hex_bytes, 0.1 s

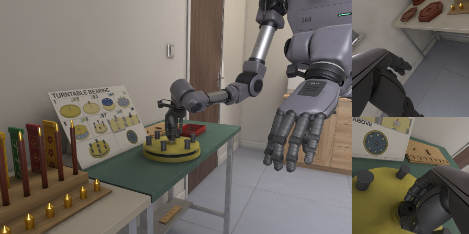R -18 285 1039, 0 100 -1, -26 0 97, 27, tips 14 26 124, 22 68 126, 5 69 126, -12 62 122, -31 63 109. L 213 156 450, 0 100 0, 79 0 61, 96, tips 15 12 123, 26 -105 124, 5 -106 125, -16 -106 122, -40 -102 103. Base. Camera 360, 0 19 98, 100 -1 0

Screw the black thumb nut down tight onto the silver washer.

8008008007F0811655B4180080080080080080080080E80480080D80080080D800800800800800800800000800800800800800800800800800800800800800800800800800800
